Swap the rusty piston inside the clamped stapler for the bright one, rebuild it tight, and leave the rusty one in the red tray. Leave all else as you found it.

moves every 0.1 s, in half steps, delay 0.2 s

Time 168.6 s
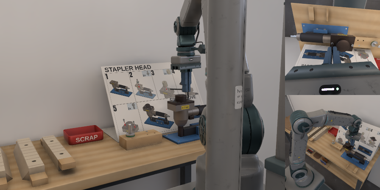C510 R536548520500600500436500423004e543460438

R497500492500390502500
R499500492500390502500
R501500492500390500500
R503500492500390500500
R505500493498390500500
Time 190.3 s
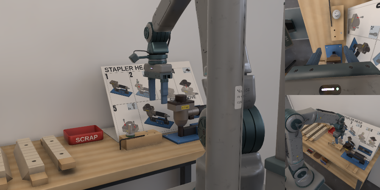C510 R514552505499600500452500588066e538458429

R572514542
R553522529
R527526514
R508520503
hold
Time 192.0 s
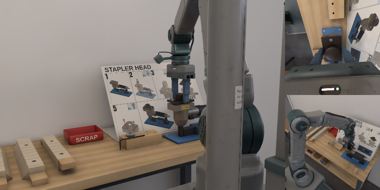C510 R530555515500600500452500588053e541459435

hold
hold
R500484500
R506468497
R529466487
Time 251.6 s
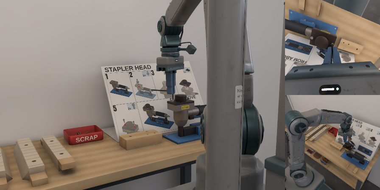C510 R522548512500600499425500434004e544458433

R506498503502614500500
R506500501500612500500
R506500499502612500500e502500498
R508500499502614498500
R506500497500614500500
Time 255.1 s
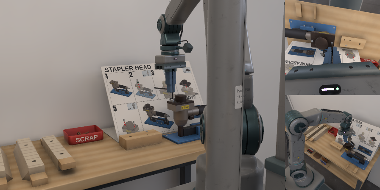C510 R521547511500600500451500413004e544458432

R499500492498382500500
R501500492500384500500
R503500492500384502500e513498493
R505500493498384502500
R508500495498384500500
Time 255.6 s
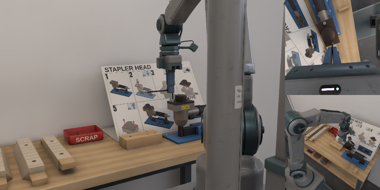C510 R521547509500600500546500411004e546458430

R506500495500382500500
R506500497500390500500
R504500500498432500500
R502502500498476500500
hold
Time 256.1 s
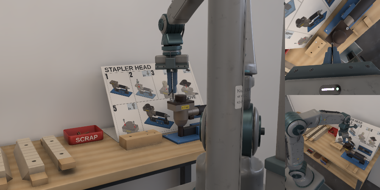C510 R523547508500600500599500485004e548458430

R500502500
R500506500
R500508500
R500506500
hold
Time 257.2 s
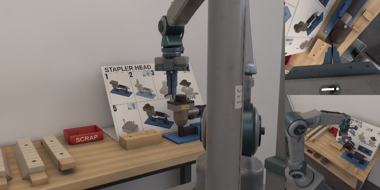C510 R522548509500600500582500443004e547458430

R495500507500618500500
R497500508500618500500
R499500508502620500500
R501500508502620500500
R503500508502618500500
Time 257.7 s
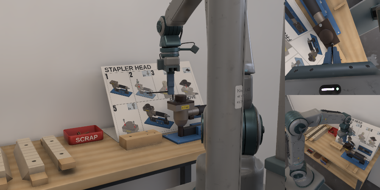C510 R521549510500600500486500401004e545458432

R505500508500618500500
R505498506500620500500
R506498503502620500500
R506498503502618498500
R508500501502618498500
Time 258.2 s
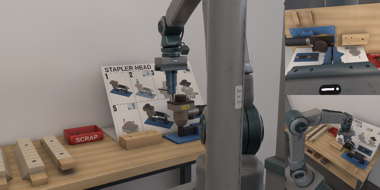C510 R522549512500600499405500470004e543458432

R508500499502618500500
R508500497502620500500e503498494
R506500495502620500500
R505500493502618500500
R503500494502618498500
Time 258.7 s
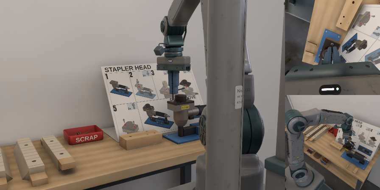C510 R524549512500600500431500572004e542458431

R501500492500618498500
R499500492500620500500
R497500492500620500500
R497500492500610500500
R498500496500568500500
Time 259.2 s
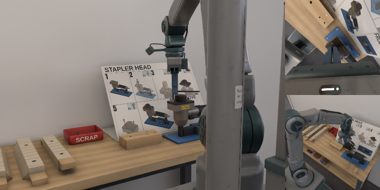C510 R525549509500600500545500589004e540457429

R500500498500524500500
R500500500
hold
hold
R500494500500492500500
R502490502500476500500
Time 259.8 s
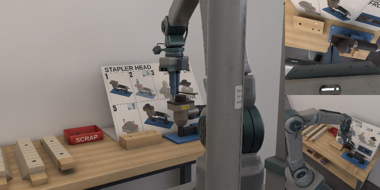C510 R525549509500600500570500572004e540457428

R502492504500438500500
R503496506500402500500
R503498508500388500500
R501500508498384502500
R499500508498384502500
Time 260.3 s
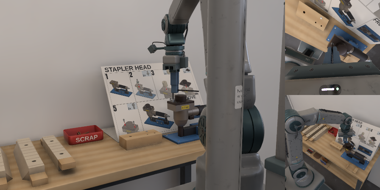C510 R525547510500600500522500598004e541457429

R497500508500384500500
R495500507500382500500
R495500507498382500500
R492500505498384500500
R492500503500384502500e512502505
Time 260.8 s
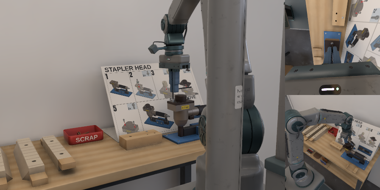C510 R524547512500600500423500564004e542458431

R492500499500384502500
R494500499498384500500
R492500497498382500500
R493500495500382500500
R495500492500384502500
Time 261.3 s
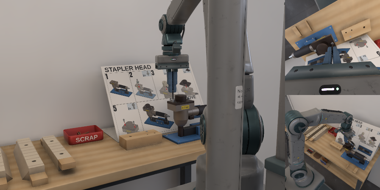C510 R522547512500600500408500461004e544458432

R495500492498384500500
R497500494498382500500
R499500492500382500500
R501500490500384502500
R503500492498384502500
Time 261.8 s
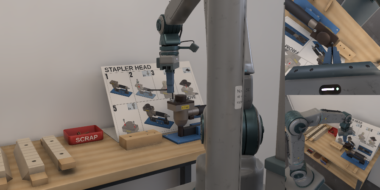C510 R521547510500600500493500400004e545458431

R506500495498384500500
R506500495500382500500
R506500495500382502500
R508500497498392502500e514500501
R504502500498432500500
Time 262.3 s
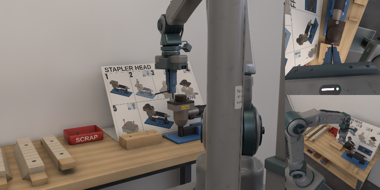C510 R522547509500600500586500448004e546457429

R502502500500476500500
hold
R500502500500500500500
R500506500
R500508500
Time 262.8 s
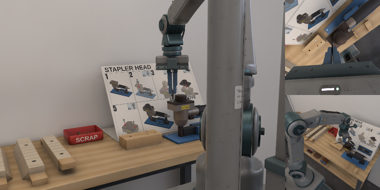C510 R523547508500600500599500487004e548458430

hold
hold
R496500500500548500500
R494500503502598500500
R492500503502618498500
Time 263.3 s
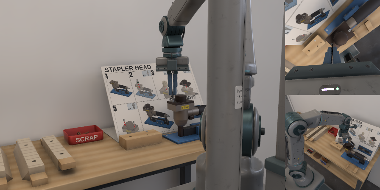C510 R523549508500600500598500483004e548458430

R492500505500618500500
R495500507500618500500
R497500506500618500500
R497500508502620500500
R499500508502620500500
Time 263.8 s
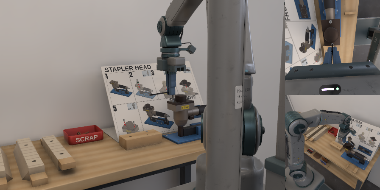C510 R521549510500600500530500405004e545458431

R501500508500618500500
R503500508500618500500
R505500508502618500500
R505500506502620500500
R506500503502620500500
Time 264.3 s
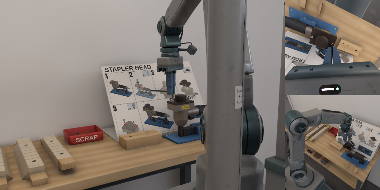C510 R522549512500600500427500431004e543458432

R506500503502618498500
R508500501502618498500
R508500499500618500500
R508500497502620500500
R506500495502620500500
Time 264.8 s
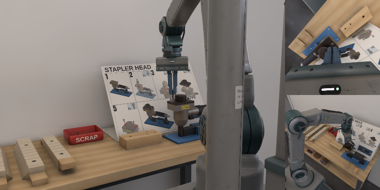C510 R524549512500600500406500535004e542458432

R505500493502618500500
R503500494500618500500
R501500492500618498500
R499500492500618498500
R497500492502620500500
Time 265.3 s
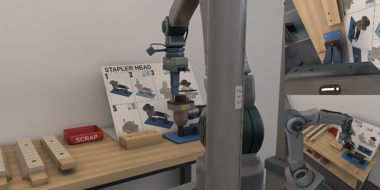C510 R525549511500600500490500600004e540458430

R497500494502612500500
R498500496500570500500
hold
hold
R500500500500500500500
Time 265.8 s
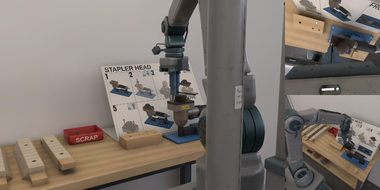C510 R525549509500600500570500572004e539457428

hold
R500498500500498500500
R500494500500490500500
R502490502500476500500
R502492504500440500500e510500503
R503496506500404500500
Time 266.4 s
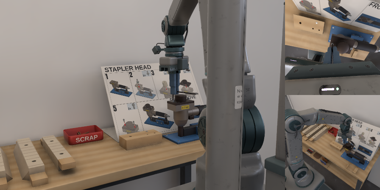C510 R525548509500600500563500577004e539457428

R503500508498386500500
R501500508498382500500
R499500508500384502500
R497500508500384502500
R495500507498384500500
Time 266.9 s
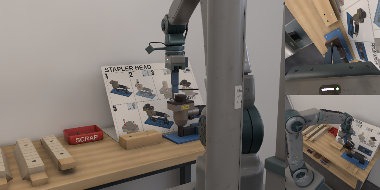C510 R525547511500600500468500595004e541458430

R495500507498384500500
R494500505500384500500
R492500501500382502500
R492500499498382500500
R492500499498384500500
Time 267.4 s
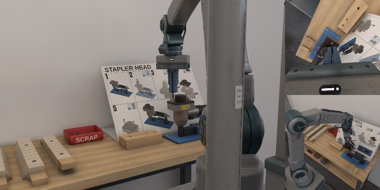C510 R523547512500600500401500515004e542458431

R492500499500384500500
R494500497500382502500
R495500492498382500500
R495500492498384500500
R497500492500384500500e514498497
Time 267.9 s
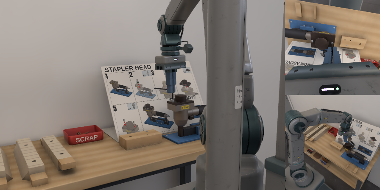C510 R521547511500600500442500419004e543458432

R499500492500384502500e514498495
R503500492498384502500
R501500492498382500500
R503498494500382500500
R505498493500384502500
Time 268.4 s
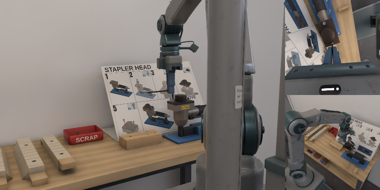C510 R521547509500600500555500417004e546458430

R508500495498384502500
R508502497498390500500
R506502499500430500500
R502502500
hold
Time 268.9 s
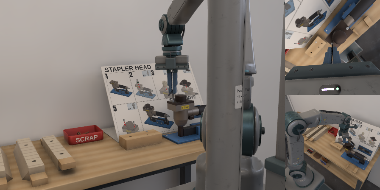C510 R523547508500600500599500487004e547457429

R500502500
R500506500500500500500
R500508500
hold
R500502500
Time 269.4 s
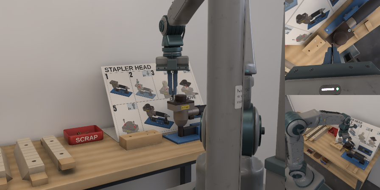C510 R523549508500600500599500487004e547457430

hold
hold
R496500500500548500500
R494500503500598500500
R492500503500618498500
R492500505500618498500
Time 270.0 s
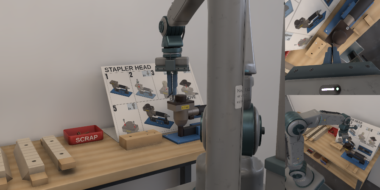C510 R522549508500600500588500453004e546458430

R495500507502618500500
R497500506502618500500
R497500508502620500500
R499500508500620500500
R501500508502618500500
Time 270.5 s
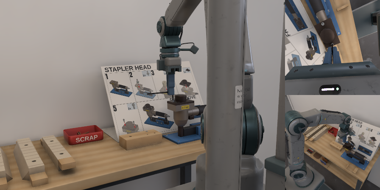C510 R521549510500600500497500400004e544458431

R503500508502618500500
R505500508502620500500
R507500505500620500500
R506500503502618500500
R506500503502618500500
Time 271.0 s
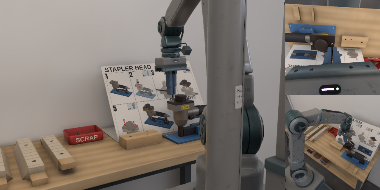C510 R522549512500600500409500459004e542458432

R508500501502618500500
R508500499500618500500
R508500497502620498500e502500496
R506500495502620498500
R505500493502618500500
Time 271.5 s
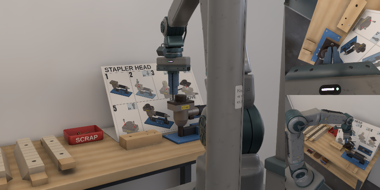C510 R524549512500600500423500564004e541458432

R503500494500618500500
R501500492500620500500
R499500492500620498500
R497500492502618498500
R497500494500610500500
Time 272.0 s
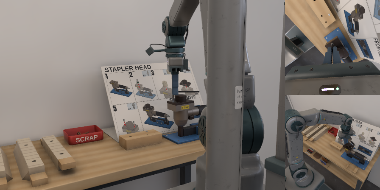C510 R525549510500600500524500597004e540458429

R498500496500570500500
hold
hold
R500500500500500500500
hold
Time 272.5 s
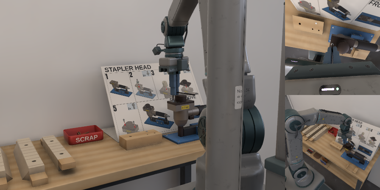C510 R525549509500600500570500572004e539457429

hold
R500494500500490500500
R500490502500476500500
R502490504500440502500
R505496506500402502500
R503500508500386500500
R501500508498384500500
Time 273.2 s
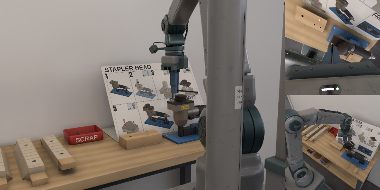C510 R525547510500600500533500595004e540457428

R497500508498384500500
R497500508500384502500
R497500506500384502500
R495500507498382500500
R492500505498382500500
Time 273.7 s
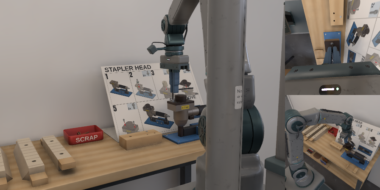C510 R524547512500600500424500565004e541458430

R492500503500384500500
R492500499500384500500e512500503
R492500499500384500500
R494500499498382502500
R493500495498382502500
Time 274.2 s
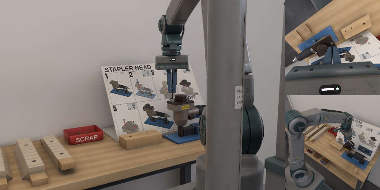C510 R522547512500600500404500472004e543458432

R495500492500384500500
R495500492500384500500
R497500492498382500500
R499500492498382500500
R501500492500384502500
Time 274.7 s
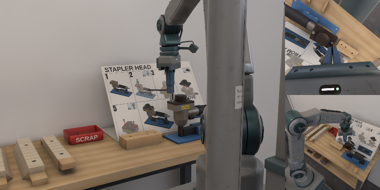C510 R521548511500600500482500402004e544458431

R503500492500384502500
R505498493500384500500
R506500495498382500500
R508500495498382500500
R508502497498392502500
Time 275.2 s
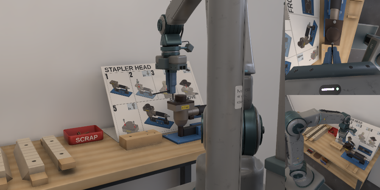C510 R522547509500600500579500439004e546458430

R504500498500432502500
R502502500500476500500
hold
R500502502500500500500
R500506500
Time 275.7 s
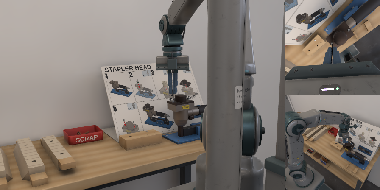C510 R523548508500600500599500487004e546457429

R500508500
R500506500
hold
hold
R496500500500548500500
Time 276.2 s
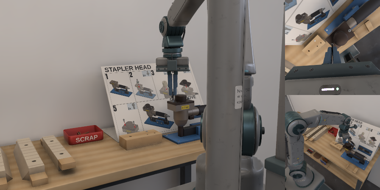C510 R523549508500600500599500487004e546458430

R492500501500598498500
R492500503500616498500
R492500505502616500500
R495500507502618500500
R497500506502618500500
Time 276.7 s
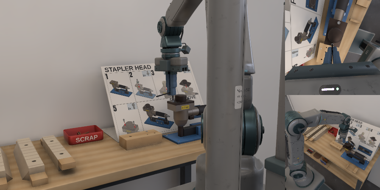C510 R521549509500600500560500420004e545458430

R499500508500618500500
R499500508500616500500
R501500508502616500500
R503500508502618500500
R505500506502618500500e500502504
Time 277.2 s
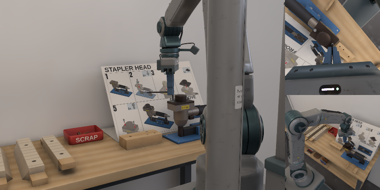C510 R521549511500600500456500410004e543458432

R505500506500618500500
R506500503502618500500
R506500503502616498500
R506500501500616500500
R508500499500618500500
